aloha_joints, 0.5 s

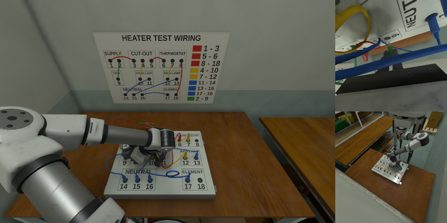R joints -63 113 112 137 117 105 30, 607 182 100, 19 78 -60, -97 25 0, 12. Torso joints 672. Base. Head 0 39. Camera 256 0 614, 78 0 -63, 0 -100 0
[-1.099, 1.967, 1.950, 2.394, 2.045, 1.830, 0.531, 0.11, 0.672, 0.000, 0.000, 0.000, 0.001, 0.684]

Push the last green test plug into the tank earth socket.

[-1.098, 1.967, 1.951, 2.394, 2.044, 1.830, 0.531, 0.00, 0.672, 0.000, 0.000, 0.000, 0.001, 0.684]
